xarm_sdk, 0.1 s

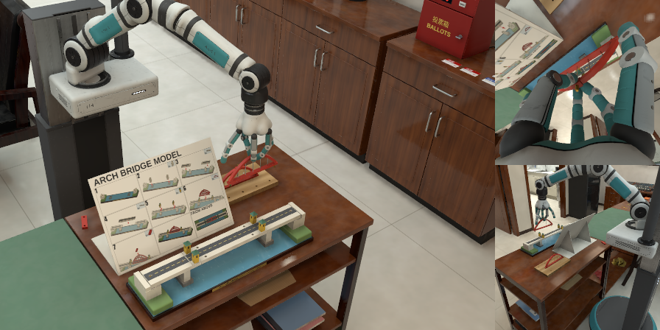R 694 241 290, 7 0 -100, 100 -1 7, 9, tips 0 -13 147, 89 -29 145, 7 10 146, -7 10 147, -89 -29 145. Base. Camera 1838 -692 1310, -64 51 -58, 59 80 5
arm.set_servo_cartesian([693.6, 241.2, 289.9, 176.0, 0.2, 89.5])
arm.set_gripper_position(48)
arm.move_thumb(0.0, -12.8, 146.9)
arm.move_index(89.0, -28.9, 145.4)
arm.move_middle(7.4, 10.2, 145.7)
arm.move_ring(-6.6, 9.8, 146.8)
arm.move_little(-89.2, -28.5, 144.8)
base.move(0.0, 0.0, 0.0)

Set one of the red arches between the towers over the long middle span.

arm.set_servo_cartesian([731.8, 200.9, 274.0, 175.9, 0.2, 89.5])
arm.set_gripper_position(0)
arm.move_thumb(0.0, 0.7, 139.3)
arm.move_index(88.6, -28.9, 145.5)
arm.move_middle(2.7, 2.0, 140.4)
arm.move_ring(-1.0, -1.4, 139.9)
arm.move_little(-89.3, -28.5, 144.7)
